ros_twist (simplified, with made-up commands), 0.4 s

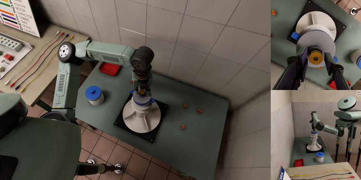R 479 -329 361, 0 0 -100, -25 97 0, 35. Base. Camera 126 -361 1029, 47 9 -88, 13 -99 -3

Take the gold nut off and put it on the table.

twist: {linear: {x: 0.001, y: -0.001, z: 0.000}, angular: {x: -0.01, y: 0.01, z: -2.06}}
gripper: {position: 0.035}
cmd_vel: {linear: {x: 0.000, y: 0.000}, angular: {z: 0.000}}
